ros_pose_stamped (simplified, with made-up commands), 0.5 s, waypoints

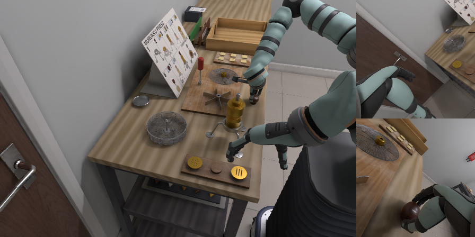R 371 -335 32, -1 0 -100, -34 -94 0, 39, tips 13 13 105, 18 65 106, 4 64 105. L 381 260 319, 0 0 -100, -100 0 0, 81, tips 13 10 103, 18 -89 104, 3 -90 105. Base. Camera 440 589 709, 22 -70 -68, -96 -28 -2
right_pose: {position: {x: 0.3714, y: -0.3353, z: 0.0323}, orientation: {x: 0.985, y: -0.172, z: -0.003, w: 0.001}}
right_gripper: {position: 0.0394}
right_thumb: {thumb_x: 0.0128, thumb_y: 0.0129, thumb_z: 0.1046}
right_index: {index_x: 0.0177, index_y: 0.0655, index_z: 0.1057}
right_middle: {middle_x: 0.0036, middle_y: 0.0642, middle_z: 0.1051}
left_pose: {position: {x: 0.3808, y: 0.2597, z: 0.3195}, orientation: {x: 0.707, y: -0.707, z: 0.001, w: 0.000}}
left_gripper: {position: 0.0806}
left_thumb: {thumb_x: 0.0127, thumb_y: 0.0103, thumb_z: 0.1033}
left_index: {index_x: 0.0178, index_y: -0.0890, index_z: 0.1043}
left_middle: {middle_x: 0.0034, middle_y: -0.0895, middle_z: 0.1052}
base: {forward: 0.0000, left: 0.0000, turn_left: 0.000}

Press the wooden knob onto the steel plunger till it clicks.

right_gripper: {position: 0.0200}
right_thumb: {thumb_x: 0.0138, thumb_y: 0.0280, thumb_z: 0.1018}
right_index: {index_x: 0.0178, index_y: 0.0537, index_z: 0.1039}
right_middle: {middle_x: 0.0036, middle_y: 0.0582, middle_z: 0.1045}
left_pose: {position: {x: 0.3811, y: 0.2596, z: 0.3194}, orientation: {x: 0.707, y: -0.707, z: 0.001, w: 0.000}}
base: {forward: -0.0001, left: -0.0001, turn_left: 0.000}
